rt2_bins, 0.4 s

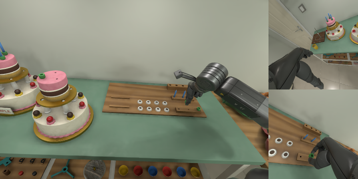R 363 -556 82, 0 0 -100, 60 -80 1, 5, tips 15 32 124, 16 59 125, 7 44 67, -10 40 59, -21 40 53. L 460 371 357, 0 0 -100, -100 0 0, 96, tips 15 12 123, 21 -106 124, 4 -106 125, -13 -107 122, -28 -104 102. Base. Head -35 30. Camera 138 -53 475, 63 -50 -59, -57 -82 8

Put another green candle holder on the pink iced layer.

0 169 202 159 128 129 159 255 128 128 128 128 128 128 128 128 127 128 129 127 128 128 128 128 128 128 128 128 128 0 128 128 128 128 128 128 128 128 128 128 128 128 128 128 128 128 128 128 128 128
